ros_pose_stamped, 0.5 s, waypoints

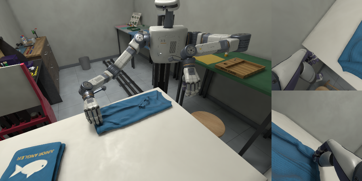R 722 -441 831, 51 28 -81, 71 39 59, 0, tips 15 41 125, 22 50 125, 4 49 126, -12 47 122, -28 49 110. L 561 44 903, 0 0 -100, -100 -8 0, 42, tips 15 -18 124, 21 -75 126, 4 -76 125, -12 -76 122, -27 -78 109. Base. Camera 1184 -205 1362, -81 -6 -58, -4 100 -5
right_pose: {position: {x: 0.7217, y: -0.4410, z: 0.8309}, orientation: {x: 0.483, y: 0.820, z: 0.265, w: 0.157}}
right_gripper: {position: 0.0000}
right_thumb: {thumb_x: 0.0148, thumb_y: 0.0415, thumb_z: 0.1249}
right_index: {index_x: 0.0225, index_y: 0.0505, index_z: 0.1255}
right_middle: {middle_x: 0.0041, middle_y: 0.0490, middle_z: 0.1264}
right_ring: {ring_x: -0.0125, ring_y: 0.0471, ring_z: 0.1218}
right_little: {little_x: -0.0280, little_y: 0.0493, little_z: 0.1096}
left_pose: {position: {x: 0.5609, y: 0.0444, z: 0.9033}, orientation: {x: -0.733, y: 0.680, z: -0.001, w: 0.000}}
left_gripper: {position: 0.0419}
left_thumb: {thumb_x: 0.0150, thumb_y: -0.0185, thumb_z: 0.1245}
left_index: {index_x: 0.0213, index_y: -0.0751, index_z: 0.1257}
left_middle: {middle_x: 0.0037, middle_y: -0.0756, middle_z: 0.1254}
left_ring: {ring_x: -0.0125, ring_y: -0.0761, ring_z: 0.1218}
left_little: {little_x: -0.0274, little_y: -0.0777, little_z: 0.1090}
base: {forward: 0.0000, left: 0.0000, turn_left: 0.000}

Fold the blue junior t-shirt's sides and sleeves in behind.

right_pose: {position: {x: 0.7249, y: -0.4426, z: 0.8288}, orientation: {x: 0.481, y: 0.821, z: 0.266, w: 0.156}}
right_thumb: {thumb_x: 0.0166, thumb_y: 0.0601, thumb_z: 0.1173}
right_index: {index_x: 0.0203, index_y: 0.0404, index_z: 0.1214}
right_middle: {middle_x: 0.0047, middle_y: 0.0418, middle_z: 0.1224}
right_ring: {ring_x: -0.0125, ring_y: 0.0470, ring_z: 0.1218}
right_little: {little_x: -0.0275, little_y: 0.0498, little_z: 0.1095}
left_pose: {position: {x: 0.5609, y: 0.0444, z: 0.9032}, orientation: {x: -0.734, y: 0.679, z: 0.000, w: -0.001}}
left_gripper: {position: 0.0421}
left_thumb: {thumb_x: 0.0149, thumb_y: -0.0188, thumb_z: 0.1241}
left_index: {index_x: 0.0213, index_y: -0.0745, index_z: 0.1252}
left_middle: {middle_x: 0.0036, middle_y: -0.0756, middle_z: 0.1254}
left_ring: {ring_x: -0.0125, ring_y: -0.0759, ring_z: 0.1217}
left_little: {little_x: -0.0273, little_y: -0.0781, little_z: 0.1087}
base: {forward: -0.0001, left: 0.0000, turn_left: 0.000}
